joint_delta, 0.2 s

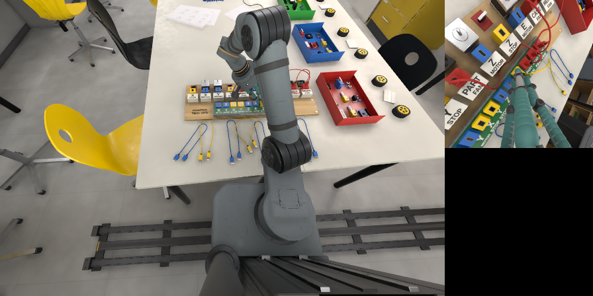R joints 2 -24 39 99 -55 70 23, 583 -14 64, 2 -53 -85, 4 -85 53, 18. Torso joints 635. Base. Head 0 63. Camera 3 169 699, 45 0 -89, 0 -100 0

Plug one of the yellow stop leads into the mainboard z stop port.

R500500502500496503501482 B500500500
